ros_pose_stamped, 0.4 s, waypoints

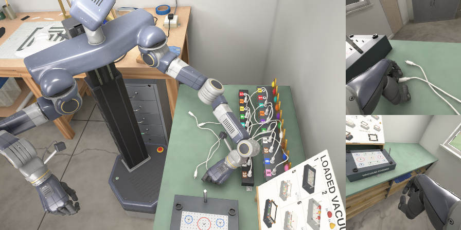R 442 -352 258, 5 26 -97, 98 -17 0, 0, tips 18 36 106, 18 57 108, 6 44 75, -10 40 66, -22 39 60. L 533 136 1, -34 0 -94, -2 100 0, 17, tips 17 -25 106, 17 -69 108, 7 -44 73, -10 -40 62, -22 -39 58. Base. Camera 947 -233 1032, -58 32 -74, 59 80 -11
right_pose: {position: {x: 0.4424, y: -0.3519, z: 0.2581}, orientation: {x: -0.759, y: -0.637, z: -0.101, w: 0.085}}
right_gripper: {position: 0.0000}
right_thumb: {thumb_x: 0.0178, thumb_y: 0.0363, thumb_z: 0.1060}
right_index: {index_x: 0.0184, index_y: 0.0571, index_z: 0.1079}
right_middle: {middle_x: 0.0064, middle_y: 0.0436, middle_z: 0.0745}
right_ring: {ring_x: -0.0099, ring_y: 0.0400, ring_z: 0.0657}
right_little: {little_x: -0.0215, little_y: 0.0392, little_z: 0.0599}
left_pose: {position: {x: 0.5327, y: 0.1360, z: 0.0006}, orientation: {x: 0.008, y: -0.985, z: 0.001, w: 0.174}}
left_gripper: {position: 0.0168}
left_thumb: {thumb_x: 0.0172, thumb_y: -0.0248, thumb_z: 0.1061}
left_index: {index_x: 0.0169, index_y: -0.0693, index_z: 0.1079}
left_middle: {middle_x: 0.0065, middle_y: -0.0438, middle_z: 0.0725}
left_ring: {ring_x: -0.0098, ring_y: -0.0403, ring_z: 0.0621}
left_little: {little_x: -0.0215, little_y: -0.0388, little_z: 0.0577}
base: {forward: 0.0000, left: 0.0000, turn_left: 0.000}

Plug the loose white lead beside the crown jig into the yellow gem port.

right_pose: {position: {x: 0.4426, y: -0.3516, z: 0.2585}, orientation: {x: -0.756, y: -0.641, z: -0.101, w: 0.085}}
right_index: {index_x: 0.0179, index_y: 0.0570, index_z: 0.1079}
right_middle: {middle_x: 0.0068, middle_y: 0.0432, middle_z: 0.0741}
right_ring: {ring_x: -0.0098, ring_y: 0.0405, ring_z: 0.0654}
right_little: {little_x: -0.0213, little_y: 0.0392, little_z: 0.0601}
left_pose: {position: {x: 0.5327, y: 0.1360, z: 0.0306}, orientation: {x: 0.008, y: -0.985, z: 0.002, w: 0.174}}
left_gripper: {position: 0.0164}
left_thumb: {thumb_x: 0.0171, thumb_y: -0.0249, thumb_z: 0.1060}
left_index: {index_x: 0.0171, index_y: -0.0700, index_z: 0.1076}
left_middle: {middle_x: 0.0065, middle_y: -0.0434, middle_z: 0.0743}
left_ring: {ring_x: -0.0098, ring_y: -0.0402, ring_z: 0.0650}
left_little: {little_x: -0.0212, little_y: -0.0388, little_z: 0.0596}
